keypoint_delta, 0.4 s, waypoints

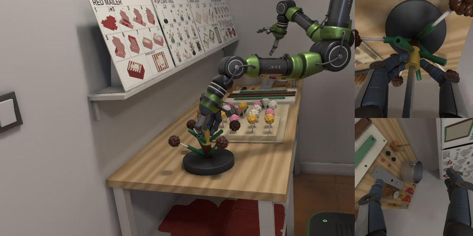R 486 199 1961, -44 52 73, -27 -86 44, 126, tips 0 -75 146, 12 74 147, -12 74 147. L 50 385 1075, -23 93 28, -72 3 -70, 20, tips 0 19 144, 12 -17 146, -12 -19 146. Base. Camera 507, -4 29 96, 99 12 0

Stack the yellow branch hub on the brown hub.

R500500500501500500501500500i500500500m500500500 L500501500503499503497499497t500501500i500499500m500499500 B500500500
